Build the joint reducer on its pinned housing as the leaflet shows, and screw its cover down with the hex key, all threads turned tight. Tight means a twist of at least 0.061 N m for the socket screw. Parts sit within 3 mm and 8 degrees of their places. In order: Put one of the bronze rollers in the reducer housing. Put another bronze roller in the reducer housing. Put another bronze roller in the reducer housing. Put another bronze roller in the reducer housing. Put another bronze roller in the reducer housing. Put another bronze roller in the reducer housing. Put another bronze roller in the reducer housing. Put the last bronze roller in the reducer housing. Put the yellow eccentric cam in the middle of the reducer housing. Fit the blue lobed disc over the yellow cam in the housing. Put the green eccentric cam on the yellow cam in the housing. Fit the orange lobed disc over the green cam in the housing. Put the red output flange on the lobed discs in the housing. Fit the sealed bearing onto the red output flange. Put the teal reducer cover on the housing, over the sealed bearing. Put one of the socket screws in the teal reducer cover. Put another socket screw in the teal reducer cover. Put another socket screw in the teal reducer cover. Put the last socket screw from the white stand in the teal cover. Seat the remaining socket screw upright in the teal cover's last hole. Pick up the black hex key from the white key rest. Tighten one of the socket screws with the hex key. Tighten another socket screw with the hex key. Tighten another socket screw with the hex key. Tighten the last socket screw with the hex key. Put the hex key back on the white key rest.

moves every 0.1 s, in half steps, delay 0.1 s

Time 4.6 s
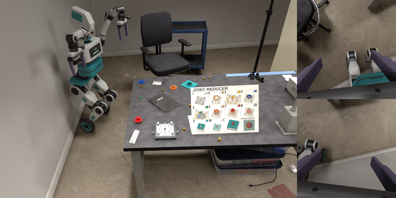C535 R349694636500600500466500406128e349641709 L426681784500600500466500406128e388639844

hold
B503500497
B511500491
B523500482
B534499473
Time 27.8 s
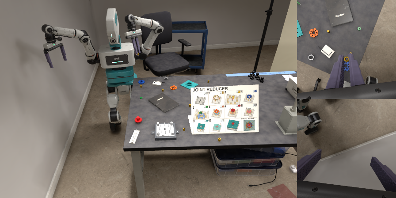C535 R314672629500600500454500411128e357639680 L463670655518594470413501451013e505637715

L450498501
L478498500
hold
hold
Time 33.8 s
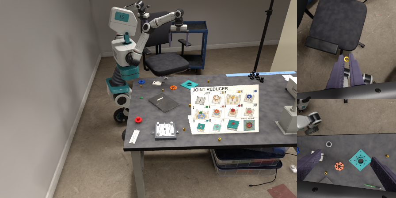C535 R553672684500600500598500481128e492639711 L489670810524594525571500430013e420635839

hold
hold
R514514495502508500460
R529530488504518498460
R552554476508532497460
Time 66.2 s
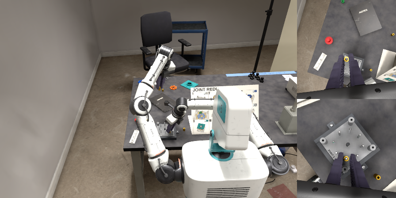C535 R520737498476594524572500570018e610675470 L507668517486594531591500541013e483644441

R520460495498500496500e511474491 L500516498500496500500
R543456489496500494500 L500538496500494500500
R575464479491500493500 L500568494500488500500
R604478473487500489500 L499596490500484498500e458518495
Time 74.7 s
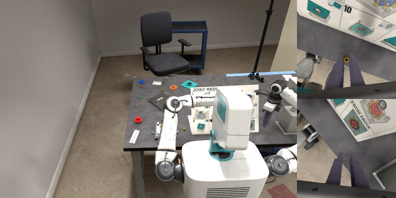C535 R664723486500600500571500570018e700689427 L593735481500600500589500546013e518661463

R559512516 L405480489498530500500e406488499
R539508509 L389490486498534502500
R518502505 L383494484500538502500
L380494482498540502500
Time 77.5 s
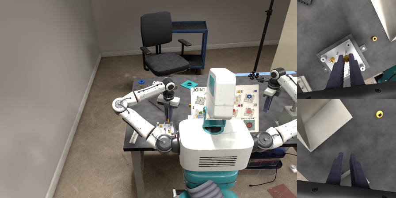C535 R679726525500600500573500568018e703690460 L520727511500600499592500461013e452674483

hold
hold
hold
hold
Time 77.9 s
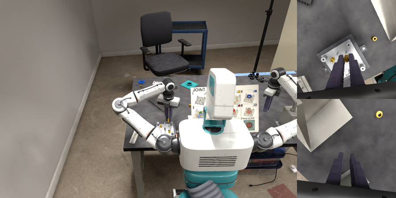C535 R679725524500600500573500568018e703690460 L520727510500600500592500461013e452674482

L500504500
L500508502
L500516502
L502522502
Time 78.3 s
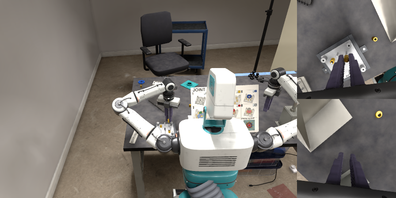C535 R679725524500600500573500568018e703690460 L520729511500600500592500461013e452675483

L500528500
L500532500
L500530500
L500528500
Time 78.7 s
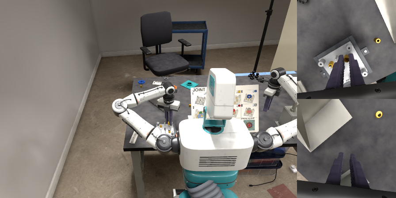C535 R679725524500600500573500568018e703690460 L520735511500600500592500461013e451678484

L500522500
L500512502500500500510
L500506500500500500505
hold
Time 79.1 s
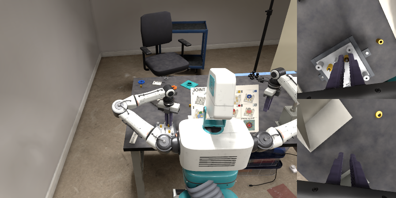C535 R679725524500600500573500568018e703690460 L520739511500600500592500461013e451679484

hold
L500500500
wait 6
L500500498
hold
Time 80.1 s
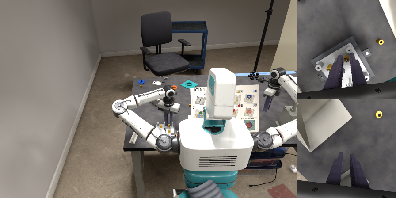C535 R679725524500600500573500568018e703690460 L520739511500600500592500461018e451679484

hold
hold
L500486500
L500472504500502500500
L508464522502514498500
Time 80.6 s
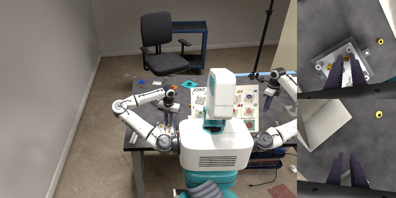C535 R679725524500600500573500568018e703690460 L520737511500600500592500461018e451678484

L517462543504528498512
L529474574506546496500e534488532
L541490601508564493500e543498545
L550498615509574491500e552508555
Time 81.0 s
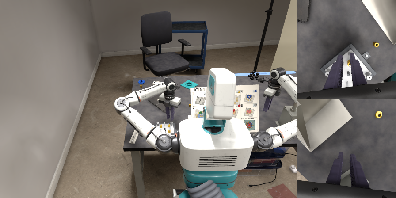C535 R679725524500600500573500568018e703690460 L525730523503600502578499437030e458677491

L560500614509578489500e558514558
L573500603509578489500e570516559
L589502592507574489500e584514558
L602504577505558492500e598508553
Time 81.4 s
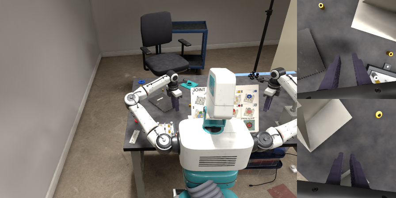C535 R679725524500600500573500568018e703690460 L540730547513599502529498404030e474680504

L611504565505542492500
L616504554504526496500
L613508544504512498500
L592518532504504498500
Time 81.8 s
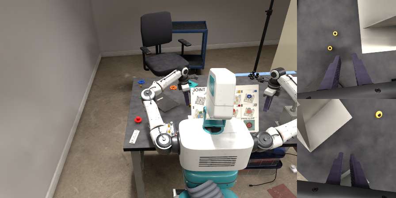C535 R679725524500600500573500568018e703690460 L564731560517599499501499400030e501682513

L564526522504502498500
L533528514
L512522505502500500500
L502512502e500498500
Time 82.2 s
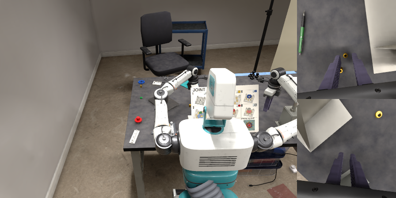C535 R679725524500600500573500568018e703690460 L576736564518598500499500400030e509685515

hold
hold
L500504502
L502512502
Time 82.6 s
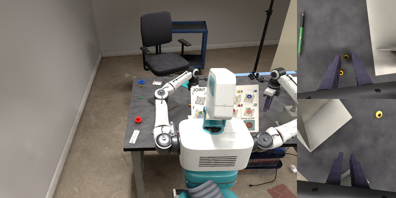C535 R679725524500600500573500568018e703690460 L576737565518598500499500400030e509684515

L502520502
L502524502
L502526500
L502524500
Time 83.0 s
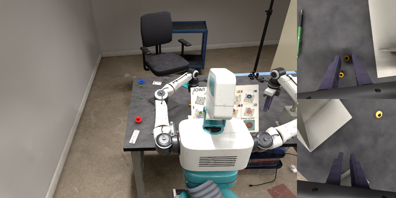C535 R679725524500600500573500568018e703690460 L576742565518598500499500400030e509687515

L500516502
L498510500
hold
hold
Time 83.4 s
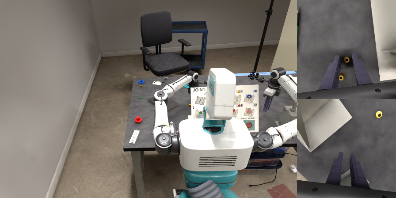C535 R679725524500600500573500568018e703690460 L576745565518598500499500400030e508688516

hold
L502500500500500498470
hold
hold
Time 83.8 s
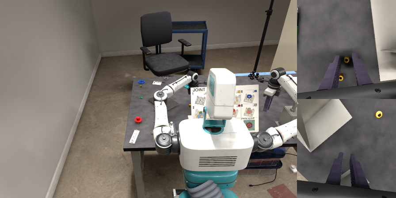C535 R679725524500600500573500568018e703690460 L576745565519598500499500400028e508688516

hold
hold
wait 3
L500488500
L500474500
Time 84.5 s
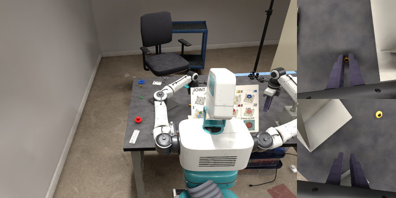C535 R679725524500600500573500568018e703690460 L576744565519598500499500400013e508688515

L500452500
L496438498
L482438495e495464490
L461448489
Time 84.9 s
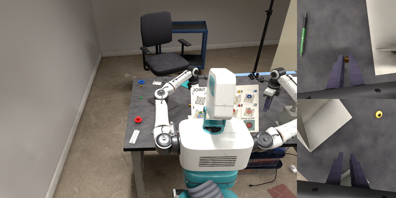C535 R679725524500600500573500568018e703690460 L575732564519598500499500400013e509682514

L432468479
L410488468498498500500
L397500457498496500500
L398504447498496500500e385502466
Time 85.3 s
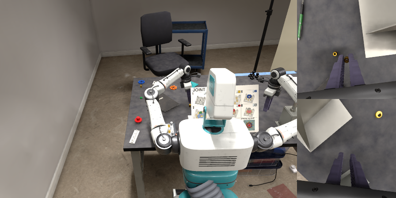C535 R679725524500600500573500568018e703690460 L556728558519598501501501400013e488681510

L407504430498494502500
L416500416496492502500
L421500407496492500500
L425500405496492500500e409510436
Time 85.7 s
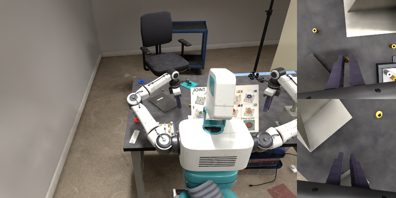C535 R679725524500600500573500568018e703690460 L537728540519598502506501400013e465682499

L427500403498490502500e417508430
L429502399498488502500e423512423
L429502399496488500500e428518417
L431502401496488500500
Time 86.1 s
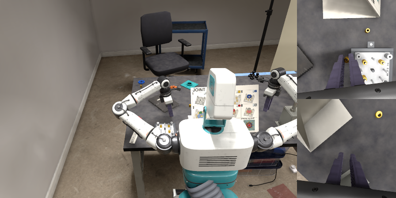C535 R679725524500600500573500568018e703690460 L522728518518598504515501401013e447685481

L437502406496488500500
L442502414496488500500
L455502435498490500500
L473502460498494502500
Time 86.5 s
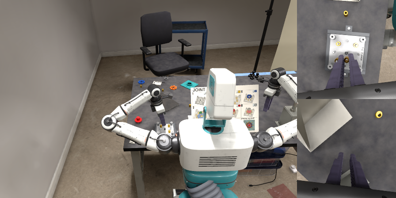C535 R679725524500600500573500568018e703690460 L509728500519598505524501403013e436692463

L489502481
hold
hold
hold
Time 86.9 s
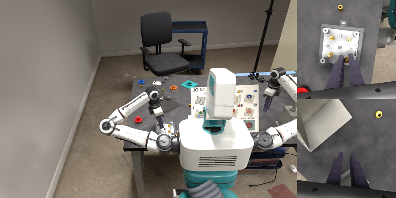C535 R679725524500600500573500568018e703690460 L508729498517598504525500403013e436692462

hold
L500502500
L500508500
L498516500
L498524500
L500528500
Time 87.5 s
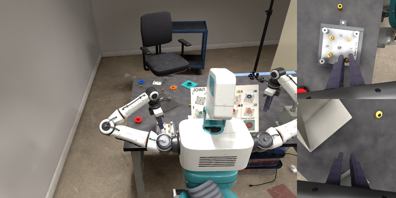C535 R679725524500600500573500568018e703690460 L508731498517598504525500403013e435694461

L500528500
L500526500
L500518500
L500510500500500500510
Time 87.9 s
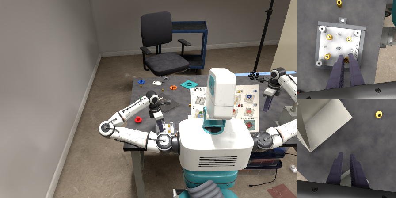C535 R679725524500600500573500568018e703690460 L508737498517598504525500403013e435696459

L500506500500500500506
hold
hold
hold
